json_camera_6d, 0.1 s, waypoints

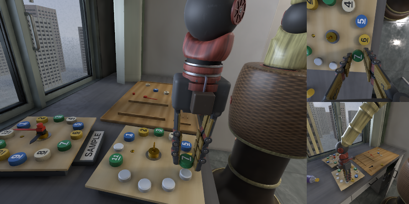R 74 119 340, -5 92 40, 100 8 -5, 31. Base. Camera 334, 5 -92 -39
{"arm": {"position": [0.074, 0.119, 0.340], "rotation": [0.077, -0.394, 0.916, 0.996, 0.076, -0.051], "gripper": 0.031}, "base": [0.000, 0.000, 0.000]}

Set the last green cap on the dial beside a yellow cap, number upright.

{"arm": {"position": [0.076, 0.131, 0.338], "rotation": [0.074, -0.388, 0.919, 0.996, 0.076, -0.048], "gripper": 0.028}, "base": [0.001, -0.001, 0.000]}
